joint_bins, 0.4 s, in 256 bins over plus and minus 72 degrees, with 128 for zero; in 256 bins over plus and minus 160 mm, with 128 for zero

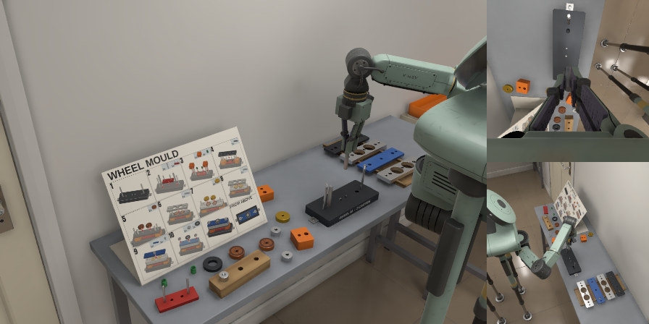R joints 80 113 -63 120 -56 99 131, 568 -67 226, 0 0 -100, -99 -14 0, 9. Torso joints 618. Base. Camera -231 863 865, 71 -50 -50, -57 -82 0

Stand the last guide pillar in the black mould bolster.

140 125 118 122 120 125 150 1 128 128 128 128
